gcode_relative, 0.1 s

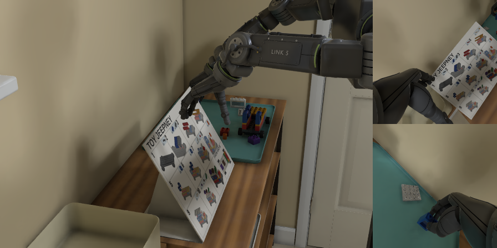R 537 -520 860, 0 -1 -100, 99 -16 0, 11, tips 13 27 104, 20 50 105, 5 50 105, -9 34 51, -17 33 46. L 483 258 1118, 0 0 -100, -91 42 0, 81, tips 13 10 103, 18 -89 104, 3 -90 105, -11 -90 102, -24 -88 86. Base. Camera 465 1296 1570, 6 -91 -41, -100 -6 -1

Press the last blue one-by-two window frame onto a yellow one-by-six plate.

T1 G91 G1 X-10.5 Y5.5 Z19.7 A0.0 B0.0 C0.0 S0.0
T1 M100 (ring) 0.1 -0.1 -1.8
T1 M100 (little) 0.0 0.0 -1.0
